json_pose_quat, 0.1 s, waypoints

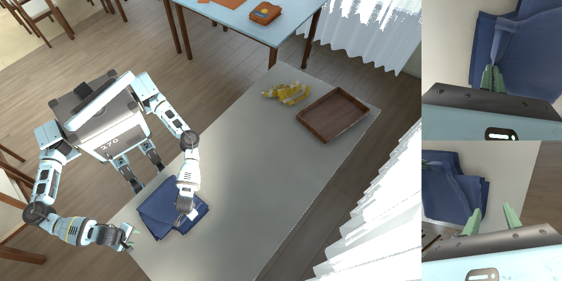R 554 -171 155, -3 25 -97, 48 -85 -23, 49. L 577 103 66, -11 -3 -99, -97 -22 12, 3. Base. Camera 1052 105 1404, -49 21 -84, 55 83 -11
{"right": {"position": [0.554, -0.171, 0.155], "rotation": [0.124, -0.961, -0.246, -0.016], "gripper": 0.049}, "left": {"position": [0.577, 0.103, 0.066], "rotation": [0.047, 0.780, -0.623, -0.034], "gripper": 0.003}, "base": [0.000, 0.000, 0.000]}

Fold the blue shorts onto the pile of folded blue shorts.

{"right": {"position": [0.554, -0.171, 0.154]}, "left": {"position": [0.585, 0.105, 0.071], "rotation": [0.042, 0.780, -0.623, -0.030], "gripper": 0.002}, "base": [0.000, 0.001, 0.001]}
